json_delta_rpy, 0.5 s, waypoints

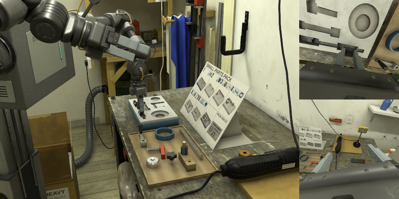R 514 -238 534, 82 37 -43, 53 -78 34, 110. L 326 437 84, 7 -1 -100, 46 -88 4, 25. Camera 729 -967 722, -23 90 -38, 97 23 -4

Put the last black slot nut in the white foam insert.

{"right": {"position": {"x": 0.7, "y": 0.2, "z": -0.2}}, "left": {"position": {"x": -0.8, "y": 4.1, "z": -6.6}, "rotation": {"roll": -0.4, "pitch": 0.2, "yaw": 0.4}, "grip": 0.00}}
